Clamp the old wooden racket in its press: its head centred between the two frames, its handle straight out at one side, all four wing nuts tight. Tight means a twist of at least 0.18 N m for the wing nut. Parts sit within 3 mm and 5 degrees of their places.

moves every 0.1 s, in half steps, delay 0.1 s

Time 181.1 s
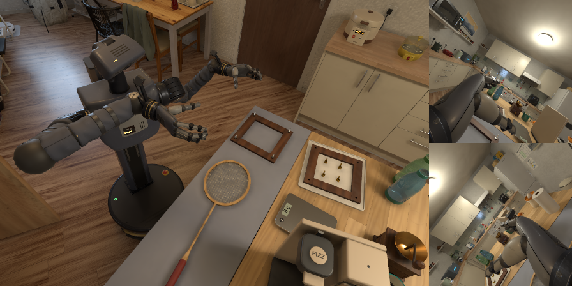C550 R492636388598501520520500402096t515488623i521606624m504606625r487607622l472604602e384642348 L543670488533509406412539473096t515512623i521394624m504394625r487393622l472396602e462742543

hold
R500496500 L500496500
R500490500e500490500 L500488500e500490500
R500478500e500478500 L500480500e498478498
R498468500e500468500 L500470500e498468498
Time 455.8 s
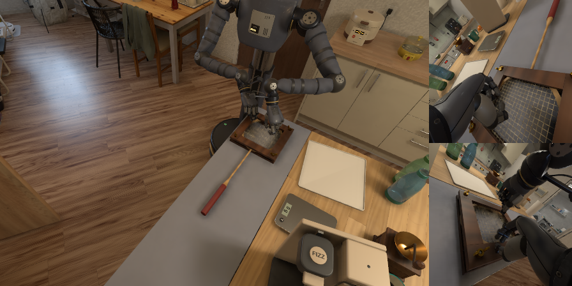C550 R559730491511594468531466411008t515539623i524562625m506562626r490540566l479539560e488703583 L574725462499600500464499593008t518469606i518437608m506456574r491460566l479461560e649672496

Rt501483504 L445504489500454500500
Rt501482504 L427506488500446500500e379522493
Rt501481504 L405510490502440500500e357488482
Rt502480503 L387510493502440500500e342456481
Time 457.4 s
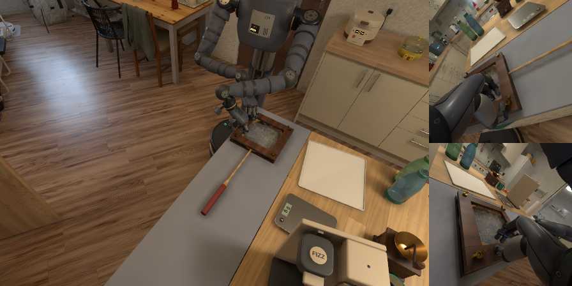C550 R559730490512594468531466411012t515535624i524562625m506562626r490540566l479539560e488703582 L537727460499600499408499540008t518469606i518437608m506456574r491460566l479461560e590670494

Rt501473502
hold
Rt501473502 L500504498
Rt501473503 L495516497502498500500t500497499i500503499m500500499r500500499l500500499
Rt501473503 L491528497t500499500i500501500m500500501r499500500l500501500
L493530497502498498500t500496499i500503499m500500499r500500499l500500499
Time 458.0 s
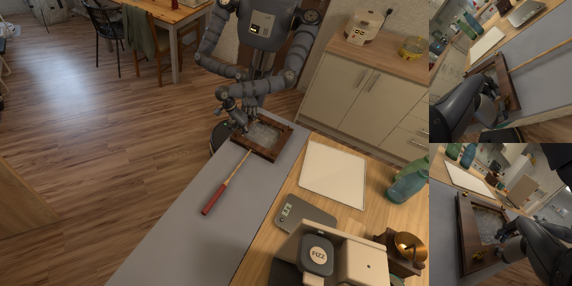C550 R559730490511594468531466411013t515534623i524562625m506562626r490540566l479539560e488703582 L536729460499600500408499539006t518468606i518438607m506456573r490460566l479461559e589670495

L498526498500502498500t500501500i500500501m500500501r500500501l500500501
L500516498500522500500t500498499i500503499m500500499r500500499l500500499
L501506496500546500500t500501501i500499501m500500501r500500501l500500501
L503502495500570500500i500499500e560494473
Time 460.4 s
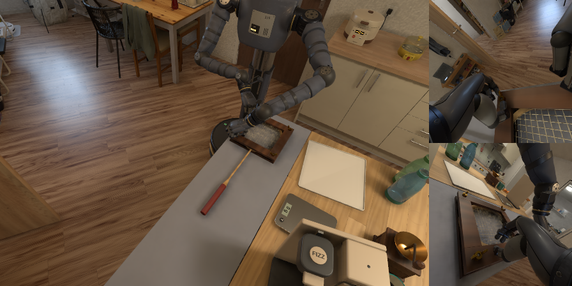C550 R559730490512594468531466411013t515533624i524562625m506562626r490540566l479539560e488703582 L535734458500600499598499482007t522469607i517437609m506456574r490460566l478461559e625657483

Rt501473502 L498502502500534502500i501506497
L500502502500518500500t488497498
Lt487497497i501507496
hold
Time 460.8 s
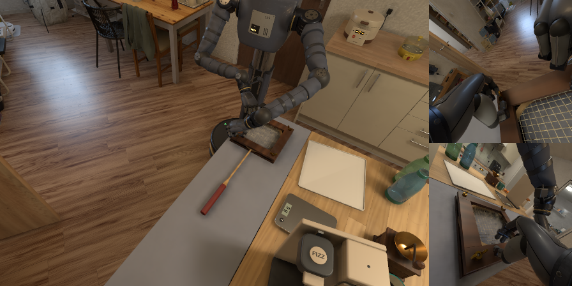C550 R559730490512594468531466411014t515533623i524562625m506562626r490540566l479539560e488703582 L535734459500600500593500464007t521469607i517437609m506456574r490460566l478461559e621660484

L500502500500504500500t486496497
Rt501474503
Lt486496496i502508495
Lt486496496
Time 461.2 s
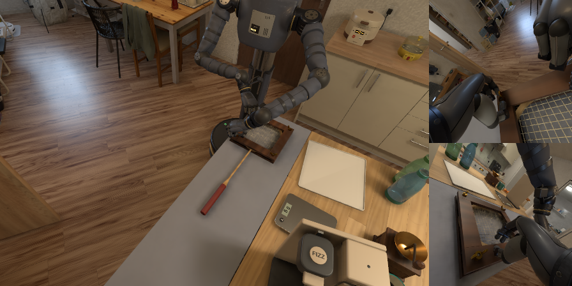C550 R559730490511594468531466411014t515533623i524562625m506562626r490540566l479539560e488703582 L535734459499600499593500464007t520469607i517437609m506456574r490460566l478461559e621660484

Lt486496496
R500500498500500500500 Lt486495496
Li502509495
Lt485495496
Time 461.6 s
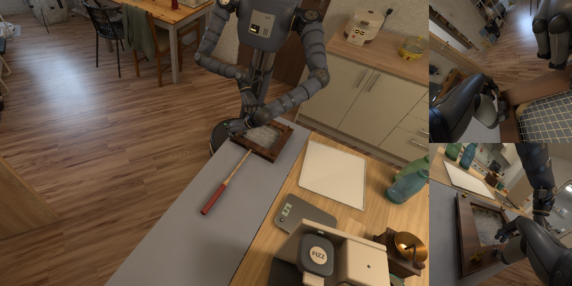C550 R559728490512594467531465412024t516523625i524562625m506562626r490540566l479539560e488703582 L535734459500600499593500464007t520469607i518437609m506456574r490460566l478461559e621660484

Rt500487501 Li502509494
Rt499490501
R500500500500500500500t499492501 Li502510494
Rt499494501
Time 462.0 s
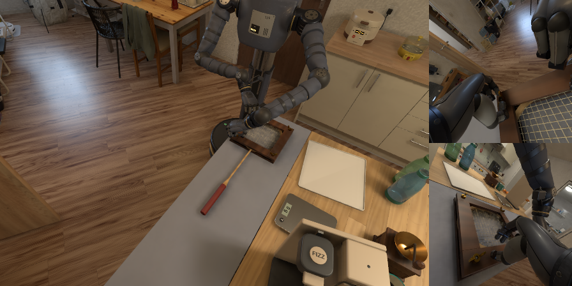C550 R559728490512594467531465412025t516521626i524562625m506562626r490540566l479539560e488703582 L535734459500600499593500464007t519469607i518437608m506456574r490460566l478461559e621660484

Rt499499500
Rt499503500 Li502510493
Rt499506500 Li502511493
R500500498t499508499 Lt485496496
Rt500509499
Rt500508498
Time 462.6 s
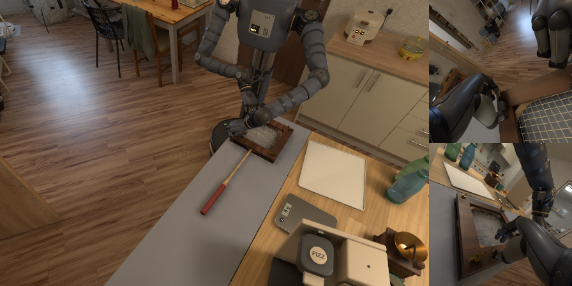C550 R559728490512594467531465411024t515523626i524562625m506562626r490540566l479539560e488703582 L535734459500600499593500464007t517469606i518438608m506456574r490460566l478461559e621660484

hold
Rt500503499 Lt489496497i502510494
Rt500493500i500508500m500508500 L500498500500496500500t487506498i501501495
Rt500488500i500513500m500513500 L500498500500486500500t486511499i501495495
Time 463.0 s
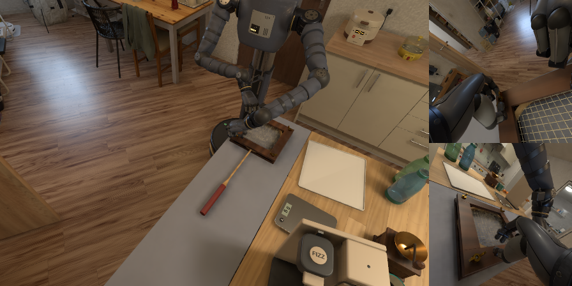C550 R559727489512594467531465412016t515531625i524562625m506562626r490540566l479539560e488703582 L535734459500600499593500464007t516469606i518438608m506456574r490460566l478461559e621660484

L500494500500472500500t487512499i500493496
L500492502500460500500t491508498i499492499
R500504502502500502500 L499488504500454500500t507503501i498493504
R497512505 L501478504502454500500t513500501i498495504e521454490
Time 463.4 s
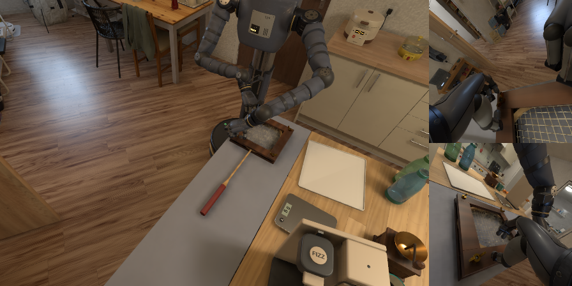C550 R559728489512594467531465412040t515520625i524574625m506574626r490540566l479539560e488703582 L535733459500600499599500484022t502481605i518431603m506456574r490460566l478461559e626657484

R496498503500500500500 L500458502502456500500t513499501i499497503
R496470503 L498440500500462500500
R490440504500502500500 L516428507497466505500t503500500
R478424512500506500500 L549424522494466511500
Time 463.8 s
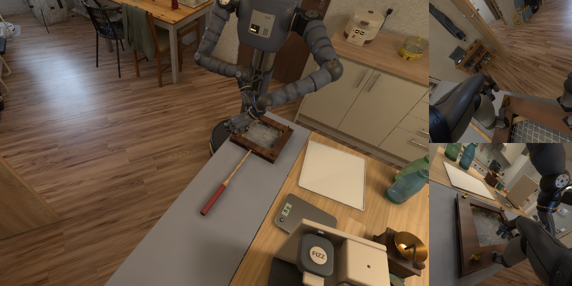C550 R559726490511594468531466411040t515519624i524575625m506575626r490540566l479539560e487702581 L535724459501600499599500517024t515481606i516426607m506456574r490460566l478461559e630646481

R454432526498512500500 L573428536491464516500
R424452542498520500500e452494541 L585440544489462520500
R403466549498526500500e446494560 L587448544487460520500
R393472551498528500500e447494568 L585450544485458521500
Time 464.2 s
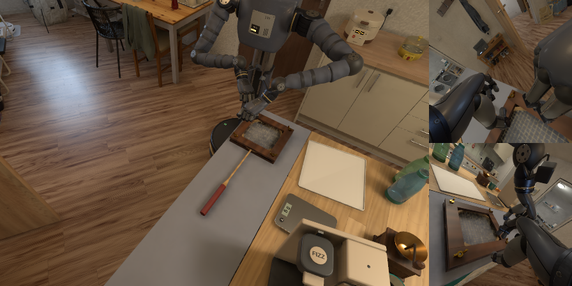C550 R548712495508594466523465409040t515519624i524575625m506575626r490540566l479539560e480700585 L549709465490599491590513542025t516481606i516426607m506456574r490460566l478461559e652641487

R393472551498528500500e447490570 L585452542485458521500
R395472551498528500500e450484572 L586454540487458520500
R397472550498528500500e450476574 L577458535489464518500
R397472552498528500500e450470574 L560468528490472514500
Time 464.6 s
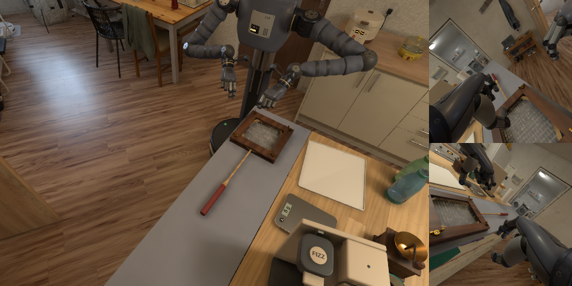C550 R525705507501593463503463407040t515519624i524575625m506575626r490540566l479539560e469698600 L568697474479595475569532565025t516481606i516426607m506456574r490460566l478461559e674643502

R393472551498528502500 L537482514495480507500
R393474549498528502500 L514496502
R395474549498526500500 L502502498500498500500
R412478540498522500500
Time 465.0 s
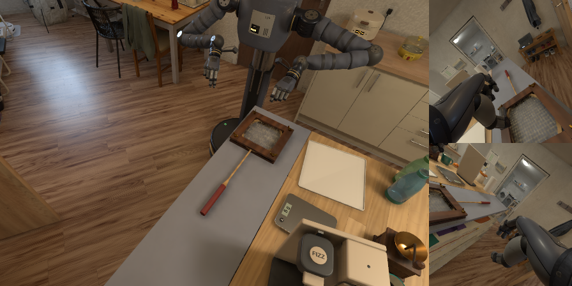C550 R501698518493592462484461409040t515519624i524575625m506575626r490540566l479539560e458690617 L576692478476592468556540573025t516481606i516426607m506456574r490460566l478461559e681641509

R455488520
R490496504500504500500
L502502498
hold
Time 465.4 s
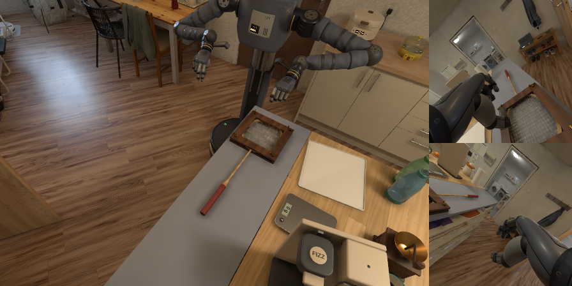C550 R490695524489592462474460412040t515519624i524575625m506575626r490540566l479539560e454683626 L576692478476591467556540573025t516481606i516426607m506456574r490460566l478461559e681642509

hold
hold
hold
hold
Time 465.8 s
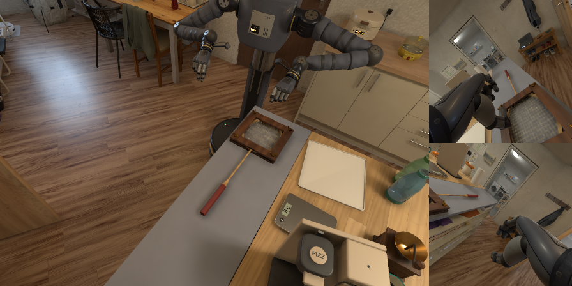C550 R490695524489592462474460412040t515519624i524575625m506575626r490540566l479539560e454683626 L576692478476592468556540573025t516481606i516426607m506456574r490460566l478461559e681642509

R500500500
hold
hold
hold
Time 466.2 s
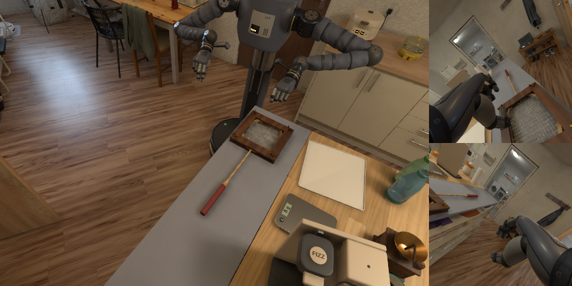C550 R490695524489592462474460412040t515519624i524575625m506575626r490540566l479539560e454683626 L576692478476592468556540573025t516481606i516426607m506456574r490460566l478461559e681642509

hold
hold
hold
hold
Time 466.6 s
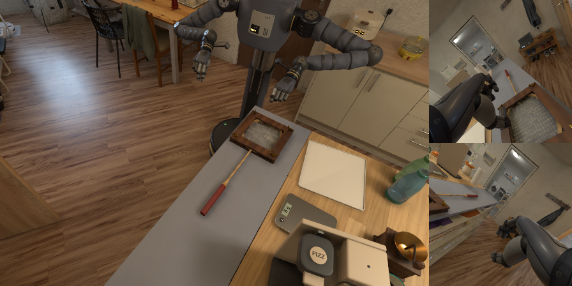C550 R490695524489592462474460412040t515519624i524575625m506575626r490540566l479539560e454683626 L576692478476592468556540573025t516481606i516426607m506456574r490460566l478461559e681642509

hold
hold
hold
hold
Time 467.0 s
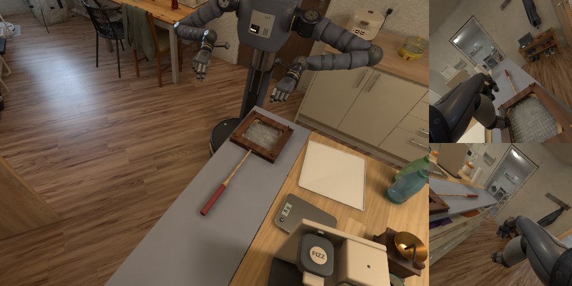C550 R490695524489592462474460412040t515519624i524575625m506575626r490540566l479539560e454683626 L576692478476592468556540573025t516481606i516426607m506456574r490460566l478461559e681642509

done
